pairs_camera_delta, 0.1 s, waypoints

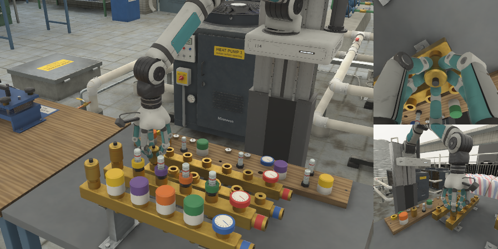R -101 78 1119, 0 89 45, 40 -41 82, 29, tips 0 -21 147, 20 -7 146, 14 17 147, -14 19 146, -22 -7 146. Base. Camera 712, 0 -89 -45

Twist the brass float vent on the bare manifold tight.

position x=+0 y=-2 z=+1 rotation rx=+0.1 ry=-1.4 rz=-0.8 grip=-14 thumb thumb_x=+0 thumb_y=+2 thumb_z=-1 index index_x=-2 index_y=+1 index_z=-1 middle middle_x=-2 middle_y=-2 middle_z=-2 ring ring_x=+2 ring_y=-2 ring_z=-2 little little_x=+3 little_y=+2 little_z=-1 | base forward=+0 left=+1 turn_left=+0.0
